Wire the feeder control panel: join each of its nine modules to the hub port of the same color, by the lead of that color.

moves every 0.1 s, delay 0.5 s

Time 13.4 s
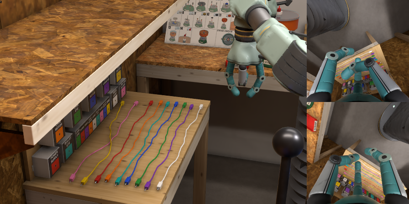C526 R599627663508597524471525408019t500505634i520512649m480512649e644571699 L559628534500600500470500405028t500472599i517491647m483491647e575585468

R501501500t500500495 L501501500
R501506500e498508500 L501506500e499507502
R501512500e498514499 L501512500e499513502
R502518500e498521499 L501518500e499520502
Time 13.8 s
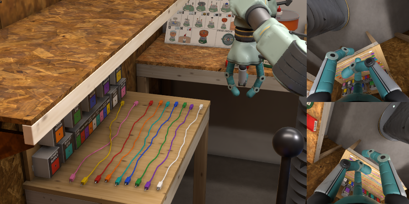C526 R599627663508597524471525408028t500527607i517510647m483510647e644571699 L559628534500600500470500405028t500472602i517491647m483491647e575585468

R501523500e498525499 L501522500e499524502
R501527500e497528500 L501527500e498528501
R501530500t500500501e497530501 L502530500e498529501
R501530500e497529501 L502530500e498529501
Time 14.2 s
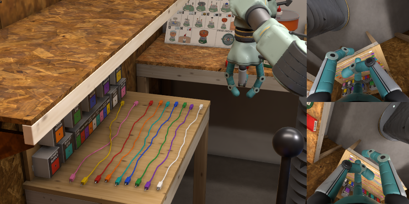C526 R599629663507597524471525408028t500528600i517510647m483510647e644573699 L559629534500600500470500405028t500472602i517491647m483491647e575587468

R501526500t500500502e498527500 L501526500e499526501
R501525500e498526499 L501525500e499526501
R502525500e498527499 L501525500e499526501
R502525500e498527499 L501525500e499526502
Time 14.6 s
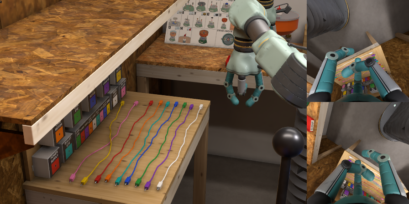C526 R599637663508597524471525408028t500528600i517510647m483510647e644582699 L559637534500600500470500405028t500472602i517491647m483491647e575595467

R501526500e498527499 L501526500e499527501
R501525500e498527499 L501525500e499527501
R501524500e498526499 L501524500e499527501
R501524500e498526499 L502524500e499526501
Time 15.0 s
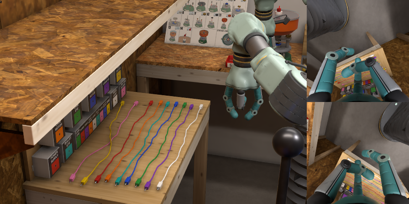C526 R599646663508597524471525408029t500528602i517510647m483510647e644591699 L559647534500600500470500405028t500472602i517491647m483491647e575604467

R501524500e498525499 L501524500e499526501
R501524500e498525499 L501524500e499525501
R501524500e498525499 L501523500e499525501
R501523499e498525499 L501523500e499525501
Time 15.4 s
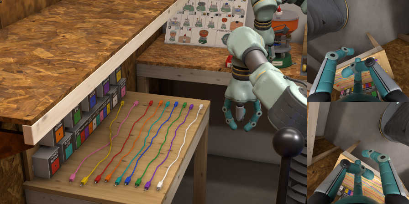C526 R599655663508597524471525408029t500528602i517510647m483510647e644600699 L559656534500600500470500405028t500472602i517491647m483491647e575613467

R501524500e498526499 L501524500e499526501
R501525500e498527499 L501525500e499526501
R501526500e498527499 L501526500e499527501
R501525500e498527499 L501525500e499526501
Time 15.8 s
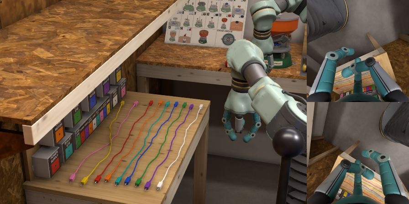C526 R599663663508597524471525408029t500528602i517510647m483510647e644608699 L559664534500600500470500405028t500472602i517491647m483491647e575621467

R501525500e498527499 L501525500e499526501
R501524500e499526499 L501524500e499526501
R501525500e499526499 L501524500e499526501
R501525500e499526499 L501524500e499526501
